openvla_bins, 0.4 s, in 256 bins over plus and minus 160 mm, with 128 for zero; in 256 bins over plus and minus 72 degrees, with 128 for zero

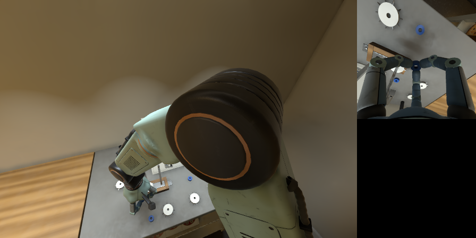R -150 332 558, 0 78 63, -96 19 -23, 16, tips 0 -17 131, 14 7 132, -14 7 131. Base. Camera 1534, 0 -78 -63

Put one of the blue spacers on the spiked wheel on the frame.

124 65 105 128 149 146 2 128 128 128 128 128 128 128 128 128 128 128 128
